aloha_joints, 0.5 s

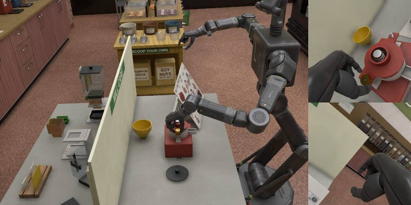R joints 98 94 -95 124 48 -36 48, 465 -386 362, 50 5 -86, 86 7 50, 22, tips 15 21 124, 15 73 125, 7 43 74, -10 40 66, -22 39 60. L joints 42 49 -35 87 66 -66 -11, 538 307 168, -1 0 -100, -86 51 1, 23, tips 21 -18 125, 15 -68 125, 7 -44 74, -10 -40 66, -22 -39 59. Torso joints 383. Base. Camera 539 1673 1133, 6 -86 -50, -100 -3 -7
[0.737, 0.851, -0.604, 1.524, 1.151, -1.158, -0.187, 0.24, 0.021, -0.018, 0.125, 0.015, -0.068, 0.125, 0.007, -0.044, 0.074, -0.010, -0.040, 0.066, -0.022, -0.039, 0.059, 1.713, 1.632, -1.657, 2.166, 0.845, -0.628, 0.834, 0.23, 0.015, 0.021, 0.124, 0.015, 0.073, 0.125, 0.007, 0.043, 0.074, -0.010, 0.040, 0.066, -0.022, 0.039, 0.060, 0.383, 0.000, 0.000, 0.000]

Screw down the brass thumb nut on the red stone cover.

[0.673, 0.936, -0.603, 1.646, 1.170, -1.123, -0.127, 0.16, 0.015, -0.025, 0.124, 0.015, -0.068, 0.125, 0.007, -0.043, 0.073, -0.010, -0.040, 0.066, -0.021, -0.039, 0.059, 1.713, 1.634, -1.656, 2.165, 0.849, -0.627, 0.830, 0.23, 0.015, 0.021, 0.124, 0.015, 0.073, 0.125, 0.006, 0.043, 0.075, -0.010, 0.040, 0.065, -0.021, 0.039, 0.060, 0.383, 0.000, 0.000, 0.000]
